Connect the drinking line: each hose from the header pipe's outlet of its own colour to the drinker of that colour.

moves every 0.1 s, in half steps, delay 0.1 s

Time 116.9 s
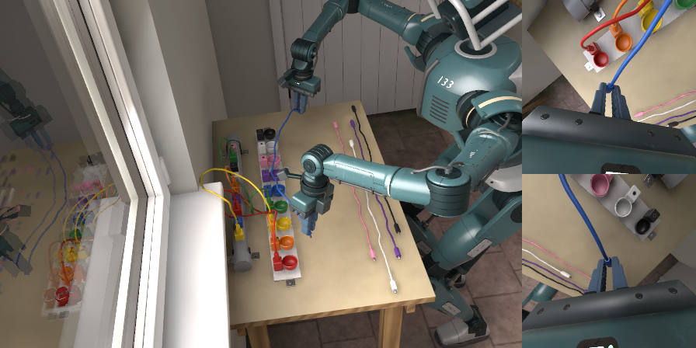C542 R501756612486599495420491559012e551695677 L499758486481598494563517576012e573695451

R479494425474520510500 L455494510524476516500
R477498417474518510500 L459496523524476516500
R476498413474518510500 L466498531524478516500
R476500409474520510500e472502463 L469498535524478516500
R474500410474520512500 L467498535524478516500
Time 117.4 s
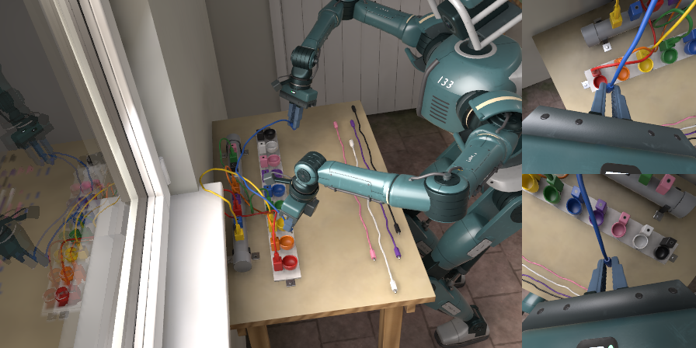C542 R495755589475593475433501574012e545697670 L488757492466594509542506590012e572698451

R476504413474516512500 L464500538522478516500
R473510418476514516500 L458504540520480519500e490506507
R468520430482512522500 L448510543516486524500e481506514
R465532440485508527500 L441516545511490530500
R465540448488506531500 L437518547506492534500
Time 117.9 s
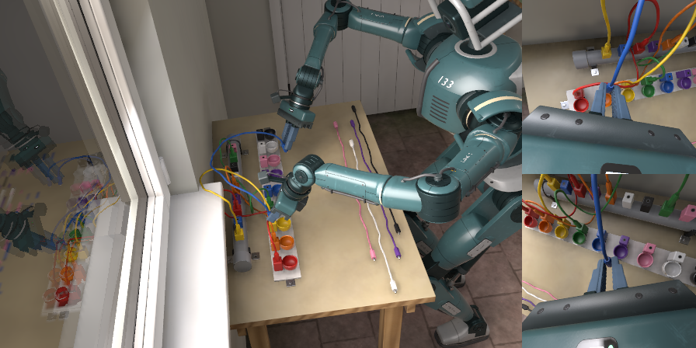C542 R488759568456581462441506581012e538701659 L475759503446582517527498596012e568701454

R467542454490504530500 L437518547505496530500
R473536460494502523500 L446516542503498522500
R478530469496500514500 L458514534502498514500
R486520481498500507500 L475510520
R493512490 L488504510
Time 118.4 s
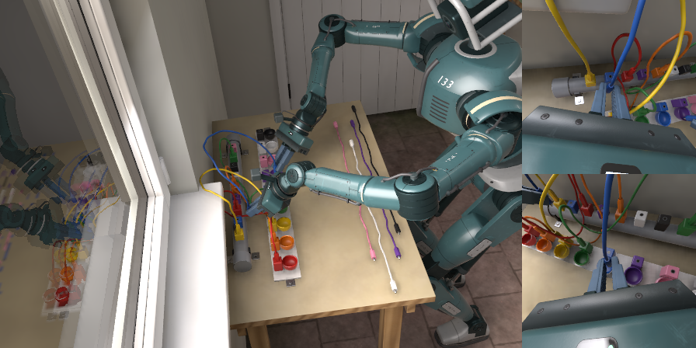C542 R481768559442570458442501582012e534710652 L462763512432571517525501597012e560706462

L495502504
R498502499 L497502503
hold
hold
hold
R481508487e492498480 L478508505
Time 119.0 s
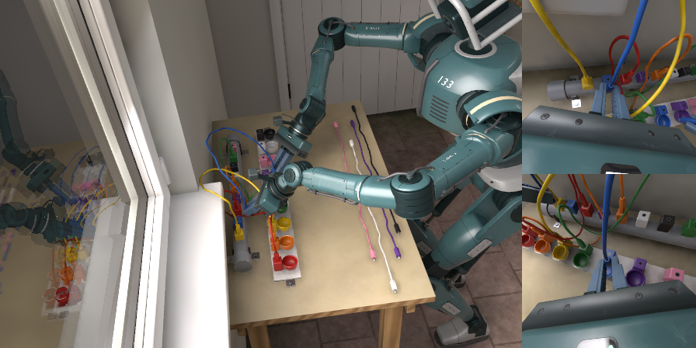C542 R481769558442570459442501582012e534711651 L461763513432571517525501597012e559706462

R465516475 L457514511
R468518478 L459518510501500502500
R481514487 L475514508
R492512494 L489512504
R497514497 L496512501
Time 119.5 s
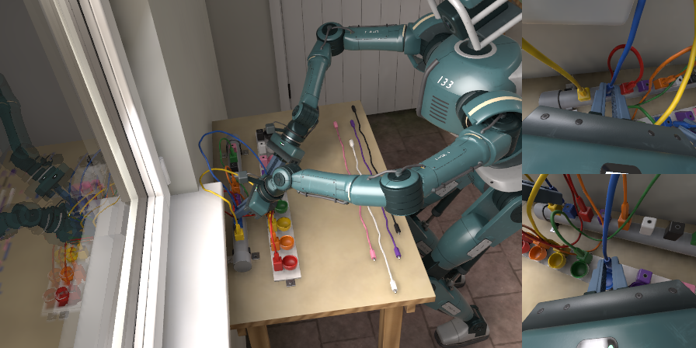C542 R474773553442570459442501582012e532713644 L454767515431571517525501597012e554709469

R498520501502502499500 L499520498499500498500
R501526502503502497500 L501526498498498494500
R501538504504502493500 L503540495498498492500e491504511
R502552506505502490500 L505556494496498489500e488514516
R502566508509502487500 L504572493495498485500e489524518
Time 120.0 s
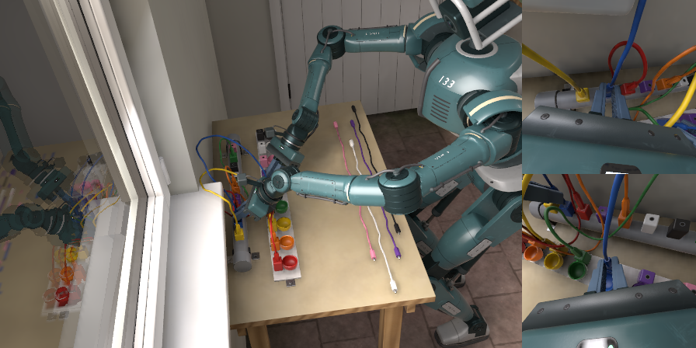C542 R474775553442571459443501582012e532715642 L453769515431571517524501597012e553710470

R505570509510502484500 L505584490494498481500
R505574509 L505582490
R505570509 L506574492
R502546506506500492500 L505548494497500490500
R501522502503498497500e502500506 L501522498499500496500
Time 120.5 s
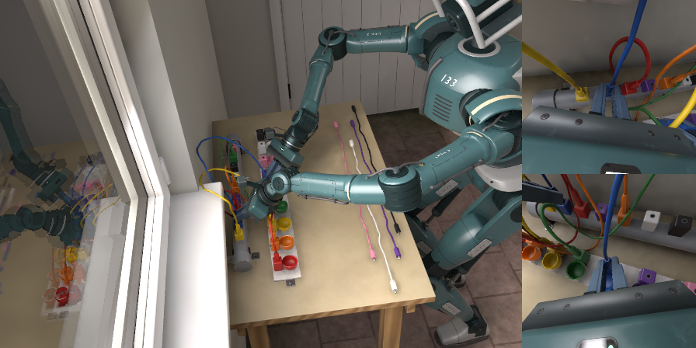C542 R474776553442571460443501582012e532716643 L453771515432571516524501597012e553711470

R501508502501498498500e501494504 L502506499499502498500
R500498500500498500500e499490502 L500496500
R500496500 L500494500500500500500
L500494500500500500500
hold
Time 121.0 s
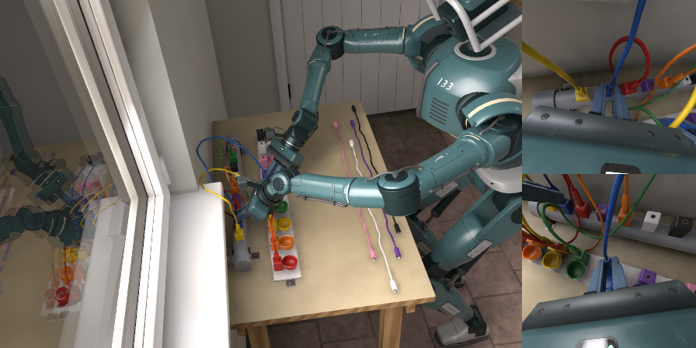C542 R474776553442571459442501582012e532714643 L453771515432571517525501597012e554711469

hold
L500498500
hold
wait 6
R500496500501500502512 L500498500500500500512
hold
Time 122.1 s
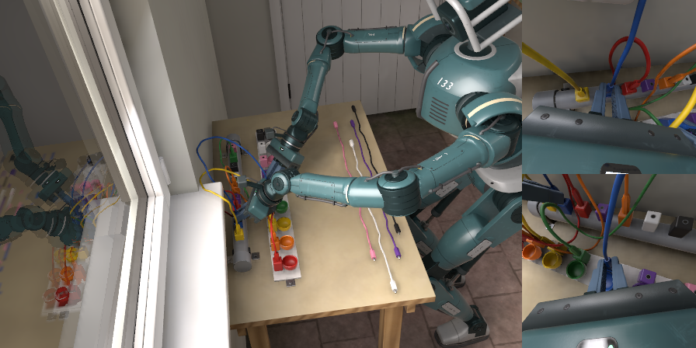C542 R474776553442570459442500582015e532714643 L453770515432571517525501597014e553711470

hold
L502506499
hold
R506496505 L508494498
R514484510 L518480497
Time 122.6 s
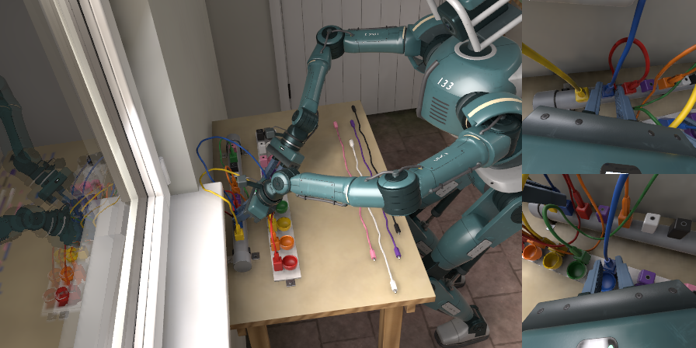C542 R475775554442570459442500582024e532714644 L454770515432571517525501597024e554710469

R529468520501500498500 L541466490498502501500
R543458533505498496500 L564460484495504497500
R551460543513494494500 L587464476489508491500
R551476549520488490500e516454537 L603476473483512486500
R547494550525486486500e515456527 L603490473480514483500
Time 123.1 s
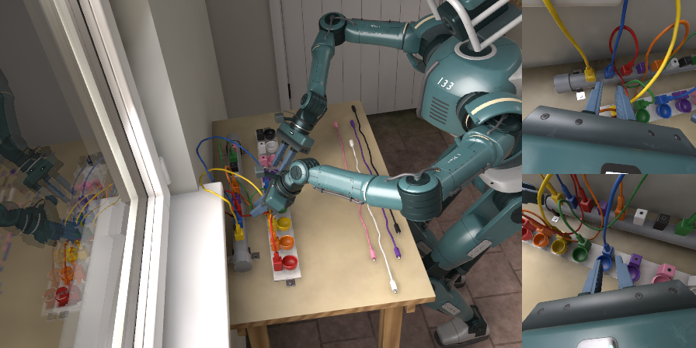C542 R485767563447576463438496579024e535705654 L472761510437576515530506595024e565703457

R543504552529484485500e515458521 L597498475480516481500
R539508553529484485500 L583506479477518480500e533478477
R538506555529484487500 L569510481475518479500
R540508555531484486500 L558512484474520477500
R540508555531484484500 L554514484474520477500
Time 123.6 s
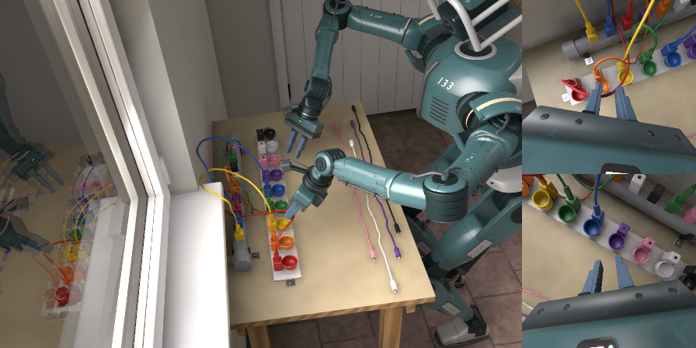C542 R496768577461590479427484566024e539696658 L493762505454588507547518586024e572698451

R540506555531484484500 L552514484472520477500
R537504553529484485500 L552512484473518479500
R537506553529484485500 L552512484475520479500
R538504555529484487500 L551512482474520477500
R538504555529484487500 L552512484474518477500
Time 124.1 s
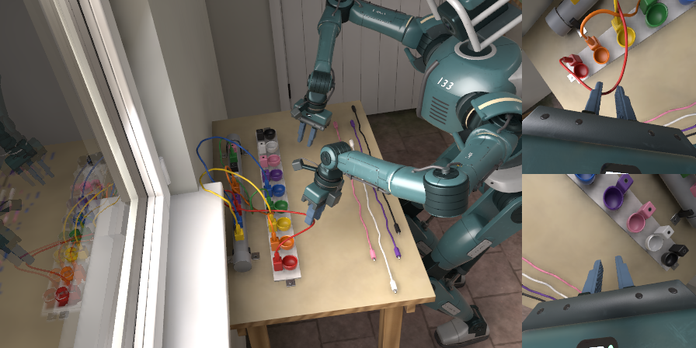C542 R506769592475597500415479549024e541692661 L507765501472596491566526570024e572695452

R538504555531484484500 L552510486472518477500e490482514
R538502555531484484500 L554508486475518479500e491482513
R538502555529484487500 L558510484474520477500e491484513
R538500555529484487500 L558508484474518477500
R538502555529484485500 L554508486474518477500
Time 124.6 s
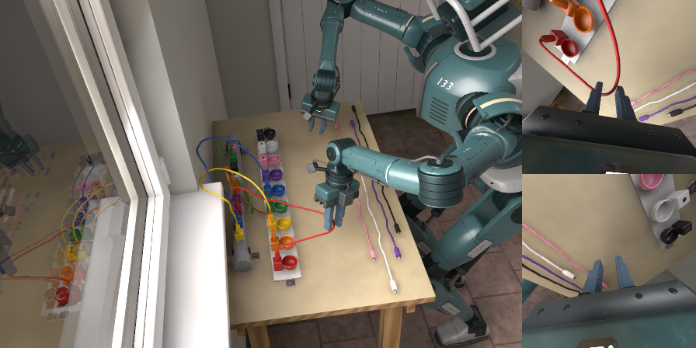C542 R516770607486596524407479529024e542689662 L521768496488595471583526550024e570691455

R536500556529484487500 L554508486474518477500
R536500556529486487500e502486493 L556508485474518477500
R537500553529486487500 L558508484474518477500
R538498555531484484500 L562508483473516475500
R537498553531484486500 L570508483473514473500
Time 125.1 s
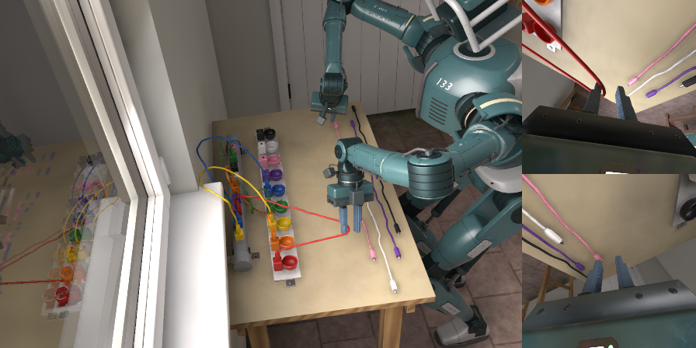C542 R525771623493587548401487510024e543687662 L530769492496587450594519527026e565689460

R537500552529484487500 L577510485472514471500
R532508543528484487500 L579520486472512471507
R506496498499500502500 L506494500501498502510 B500500500
L502490501508494506500
L515492500502494501488
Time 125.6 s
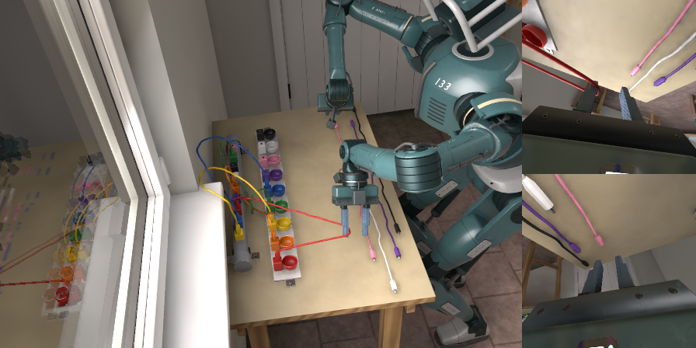C542 R529770628493582557401490502024e543687661 L532769491492581442598518512040e563689462

hold
hold
hold
L521502500
L517504501
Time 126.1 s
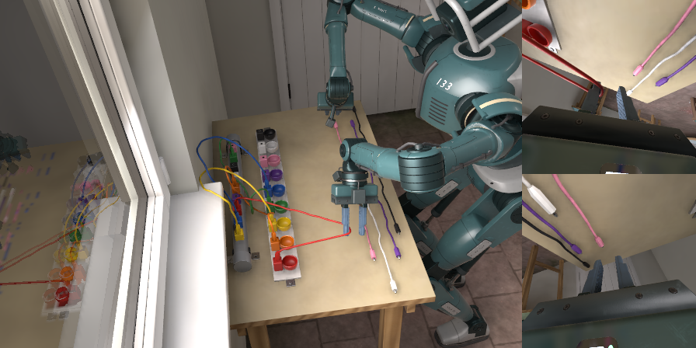C542 R529771628494582557400491503024e543687661 L531769491493581441598517512030e563689463

hold
L515502502
hold
L513502500
hold
